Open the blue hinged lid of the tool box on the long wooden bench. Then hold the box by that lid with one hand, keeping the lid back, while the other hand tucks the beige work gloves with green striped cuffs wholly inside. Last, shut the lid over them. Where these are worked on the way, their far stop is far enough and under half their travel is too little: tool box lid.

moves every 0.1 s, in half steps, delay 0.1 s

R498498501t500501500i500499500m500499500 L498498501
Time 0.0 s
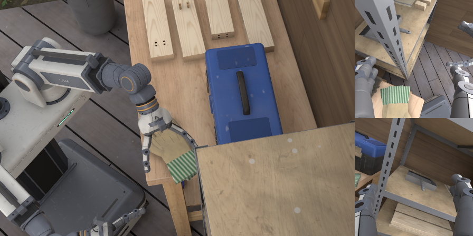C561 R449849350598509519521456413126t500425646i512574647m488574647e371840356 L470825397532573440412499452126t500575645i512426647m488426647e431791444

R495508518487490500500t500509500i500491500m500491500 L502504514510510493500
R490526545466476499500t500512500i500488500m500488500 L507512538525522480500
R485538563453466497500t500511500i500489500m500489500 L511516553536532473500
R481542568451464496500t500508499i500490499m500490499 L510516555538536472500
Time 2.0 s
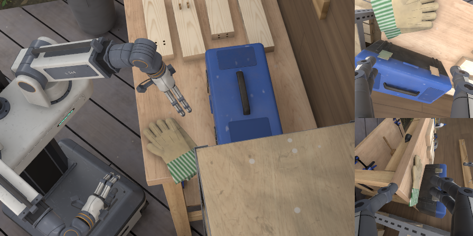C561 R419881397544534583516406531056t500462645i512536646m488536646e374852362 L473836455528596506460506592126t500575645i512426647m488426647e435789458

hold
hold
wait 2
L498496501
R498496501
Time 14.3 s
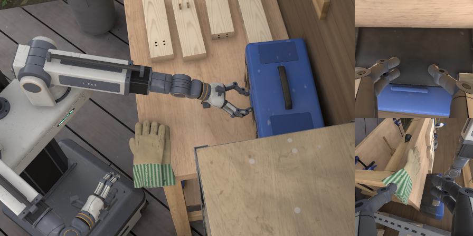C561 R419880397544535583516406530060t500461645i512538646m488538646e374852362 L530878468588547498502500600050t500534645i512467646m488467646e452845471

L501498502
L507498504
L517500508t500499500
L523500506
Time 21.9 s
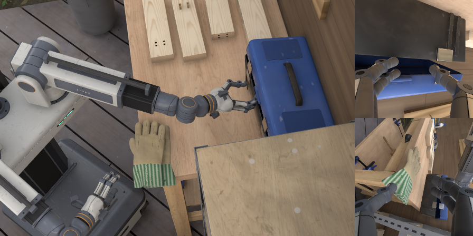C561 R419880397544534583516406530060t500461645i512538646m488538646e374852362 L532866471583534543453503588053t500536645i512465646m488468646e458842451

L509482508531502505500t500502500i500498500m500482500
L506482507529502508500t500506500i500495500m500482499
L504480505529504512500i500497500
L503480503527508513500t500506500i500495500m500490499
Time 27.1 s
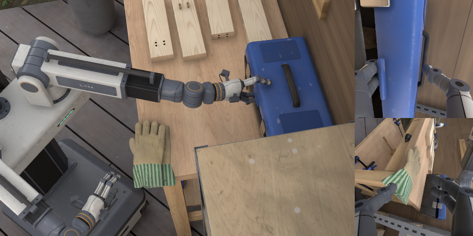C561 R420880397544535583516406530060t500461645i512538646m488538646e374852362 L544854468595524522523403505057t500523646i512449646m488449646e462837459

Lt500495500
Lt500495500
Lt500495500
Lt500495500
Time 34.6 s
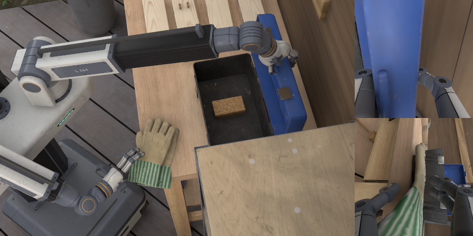C561 R436899427566517573512401512049t500468645i512533646m488533646e376875390 L563827471555582516581443513010t500498644i512471645m488471645e505784463

Rt500489502i500506501m500506501
Rt500499503i500499502m500499502
Rt500503501i500496501m500496501
Rm500495500
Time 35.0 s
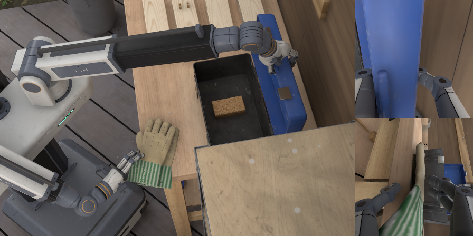C561 R436899427566517573512401512046t500468645i512531646m488531647e376875389 L563827471555582516581443513010t500498644i512471645m488471645e505784463

Ri500495500m500494500
Ri500494500m500494500
Rm500495500
Rt500501500i500499500m500499500
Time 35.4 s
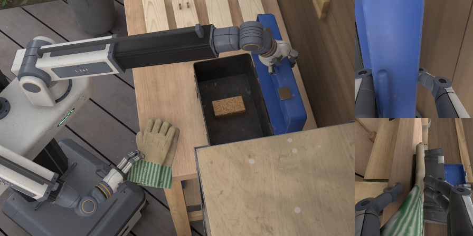C561 R436899427566517573512401512035t500472646i512524647m488525647e376875389 L563827471555582516581443513010t500498644i512471645m488471645e505784463

Rt500510497i500493497m500493497
Rt500519494i500487495m500486495
Rt500522491i500482493m500481493
Rt500515494i500482494m500482494
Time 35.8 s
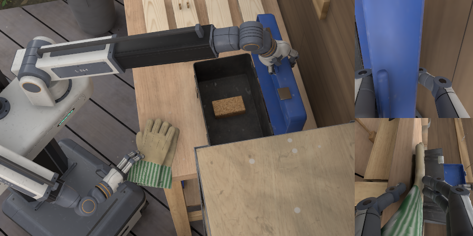C561 R436899427566517573511401512025t500480643i512522646m488522646e376875389 L563827471555582516581443513010t500498644i512471645m488471645e505784463

Rt500515494i500480493m500480493
hold
hold
R503494503
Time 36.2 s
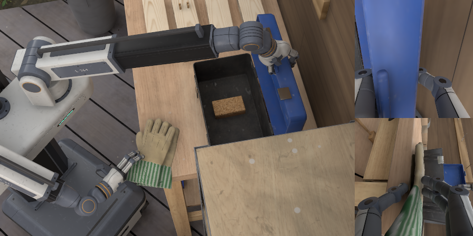C561 R436899427566517573511401512022t500481643i512521646m488521646e376875389 L563827471555582516581443513010t500498644i512471645m488471645e505784463

R508488506
R514476506
R518466505
R533450505t500520493i500485495m500484495
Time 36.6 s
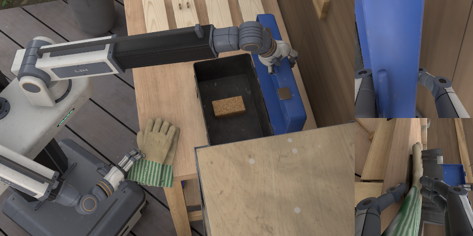C561 R437896428566518573512402513022t500478643i512517645m488518646e377873390 L562826471555582516581443513010t500498644i512471645m488471645e505784463

R547436503
R546434507t500518494i500489496m500488495
R535432504t500512497i500490496m500489496
R531428505t500514495i500487494m500487494
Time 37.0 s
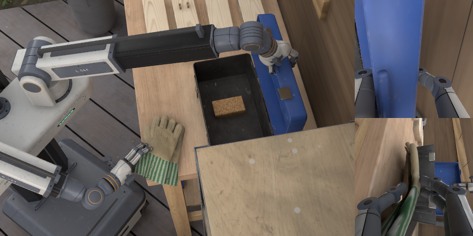C561 R446884428566518573512402513021t500480644i512517646m488518646e383864390 L563827471555582516581443513010t500498644i512471645m488471645e505784463

R529428506t500516494i500486494m500485493
R525424507500500500500t500519492i500484493m500483492
R523422508501500502500t500519493m500484493
R521420508
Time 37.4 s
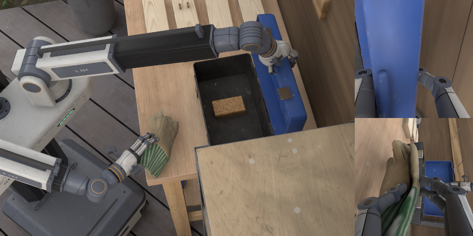C561 R452868430566518573513402513020t500480644i512517646m488518646e388852391 L563827471555582516581443513010t500498644i512471645m488471645e505784463

R521420508501500502500
R519418509
R519418509
R521418508501500502500
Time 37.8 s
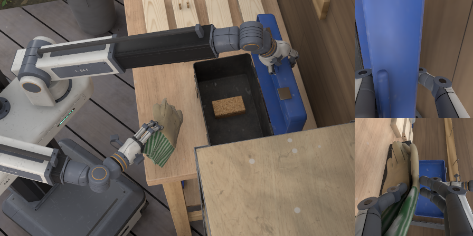C561 R457851432565520573515402514020t500480644i512517646m488518646e392838393 L563827471555582516581443513010t500498644i512471645m488471645e505784463

R524418510
R526420509501500502500
R523424508
R514450504
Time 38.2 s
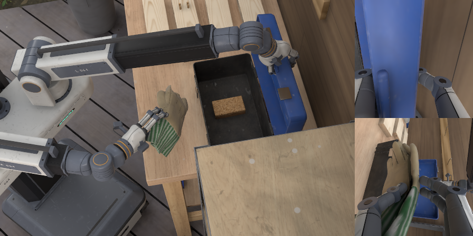C561 R463835434565522573517402514020t500480644i512517646m488518646e398825394 L563827471555582516581443513010t500498644i512471645m488471645e505784463

R502482501502500499500
hold
hold
hold
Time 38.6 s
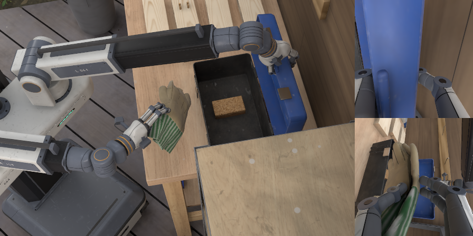C561 R464831434565521573517402513020t500480644i512517646m488518646e400820394 L563827471555582516581443513010t500498644i512471645m488471645e505784463

hold
R496496499
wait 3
R517498508
R536498515500498500500 Li500501500m500502499
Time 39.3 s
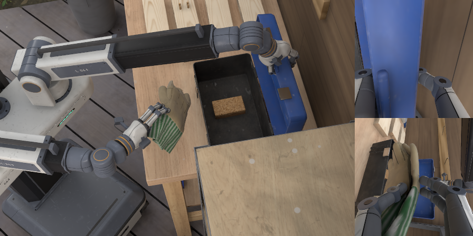C561 R464831434565521573517402513020t500480644i512517646m488518646e400820394 L563827471555582516581443513010t500498644i512471645m488471645e505784463

R545498518
R547498517498498501500
R560500526498496501500 Lm500502500
R579500533498494501500
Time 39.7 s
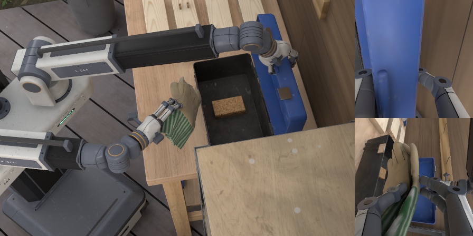C561 R475831438563522574517403514020t500480644i512517646m488518646e409820396 L563827471555582516581443513009t500498644i512472645m488471645e505784463

R587500535499494502500
R585502535499496502500
R579506535498496501500
R572512533496496501500
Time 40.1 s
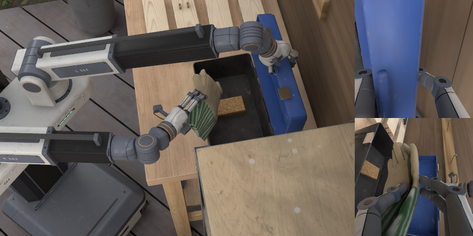C561 R494832446560524576518403517020t500480644i512517646m488518646e430819400 L563827471555582516581443513010t500498644i512472645m488471645e505784463

R557526525493498504500
R544538520489500505500
R532546518487500506500
R523552516488500508500
